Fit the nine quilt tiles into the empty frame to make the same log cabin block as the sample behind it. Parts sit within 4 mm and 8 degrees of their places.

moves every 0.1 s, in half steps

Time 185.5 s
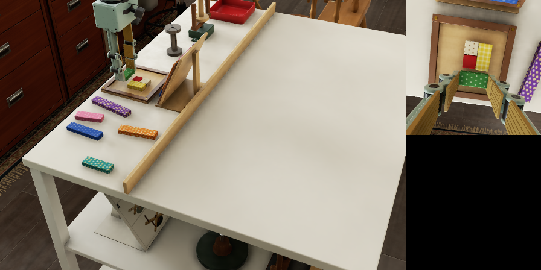C539 R429714597500600500458500409054e393569502

hold
R500510498
R500518498
R500522498
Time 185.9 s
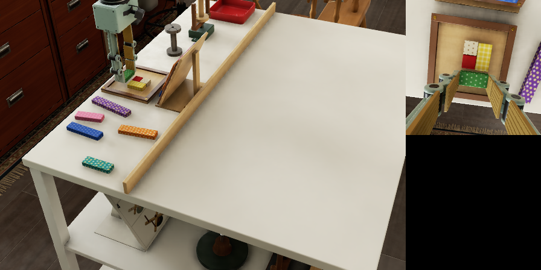C539 R429715597500600500458500409054e393570502

R500518498
R502514500
R502512500
R502506500
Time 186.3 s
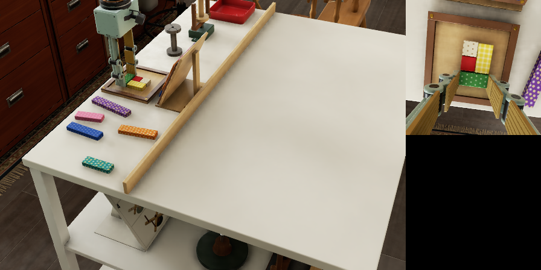C539 R429719597500600500458500409054e393572503

R500502500500500500510
R500500500500500500509
hold
hold
